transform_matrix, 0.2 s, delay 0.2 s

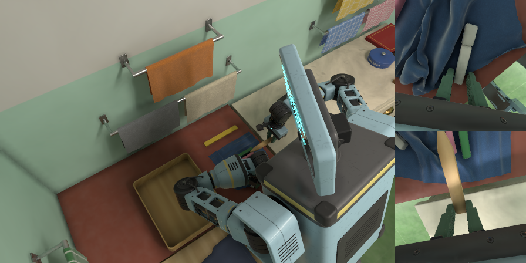R 353 -182 75, 0 0 -100, 99 -10 0, 21. L 250 24 16, -1 1 -100, -93 -37 1, 24. Base. Camera -16 511 1220, 45 -32 -83, -61 -79 -3
right matrix: 0.101 0.995 -0.003 0.353 0.995 -0.101 0.000 -0.182 -0.001 -0.003 -1.000 0.075; gripper: 0.021
left matrix: 0.374 -0.927 -0.010 0.250 -0.927 -0.374 0.009 0.024 -0.012 0.006 -1.000 0.016; gripper: 0.024
base: 0.000 0.000 0.000

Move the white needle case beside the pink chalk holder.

right matrix: 0.101 0.995 -0.003 0.353 0.995 -0.101 0.000 -0.182 0.000 -0.003 -1.000 0.075; gripper: 0.011
left matrix: 0.373 -0.928 -0.011 0.252 -0.928 -0.374 0.008 0.024 -0.011 0.007 -1.000 0.017; gripper: 0.010
base: 0.000 0.000 -0.001
